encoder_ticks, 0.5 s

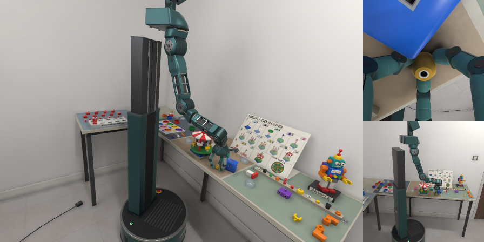R joints 18 13 64 40 -85 75, 434 -41 816, 0 0 -100, -17 -99 0, 26, tips 0 -21 153, 19 11 153, -19 11 152. Torso joints 830. Base. Camera 559 -993 1391, -36 88 -32, 91 40 9
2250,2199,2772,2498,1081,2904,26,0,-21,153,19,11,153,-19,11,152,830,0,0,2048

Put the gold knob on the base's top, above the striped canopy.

2246,2175,2934,2496,966,2986,9,0,-8,147,3,2,144,-4,2,144,830,0,0,2048
